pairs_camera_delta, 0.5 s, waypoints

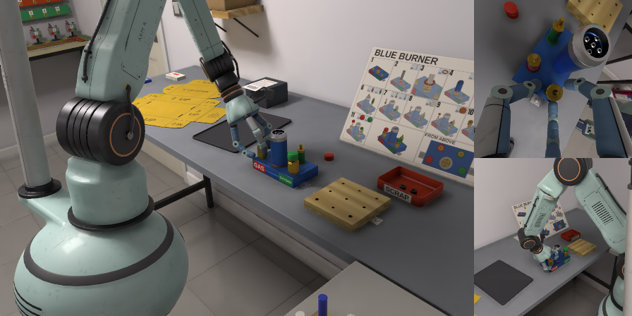R 64 -25 1084, 46 89 3, -70 39 -60, 42, tips 0 -29 146, 25 14 147, -25 14 147. Base. Camera 1404, -9 -88 -46

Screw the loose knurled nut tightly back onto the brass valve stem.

position x=+1 y=+0 z=-1 rotation rx=+1.2 ry=+1.9 rz=-0.1 grip=-13 thumb thumb_x=+0 thumb_y=+7 thumb_z=+1 index index_x=-6 index_y=-4 index_z=+0 middle middle_x=+7 middle_y=-4 middle_z=+0 | base forward=+0 left=+0 turn_left=+0.0
